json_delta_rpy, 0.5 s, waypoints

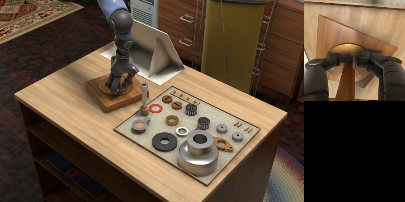R 661 -458 54, -6 -10 -99, 88 -47 0, 18, tips 0 -22 159, 15 18 160, -15 17 160. Base. Camera 2101 -10 1175, -77 -16 -62, -21 98 0

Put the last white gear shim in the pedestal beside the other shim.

{"arm": {"position": {"x": -0.9, "y": 0.2, "z": -1.1}, "rotation": {"roll": -0.1, "pitch": 0.2, "yaw": 0.0}, "grip": 0.23, "thumb": {"thumb_x": 0.0, "thumb_y": -10.3, "thumb_z": 1.9}, "index": {"index_x": 0.0, "index_y": 10.6, "index_z": 0.4}, "middle": {"middle_x": 0.0, "middle_y": 10.4, "middle_z": 0.2}}}
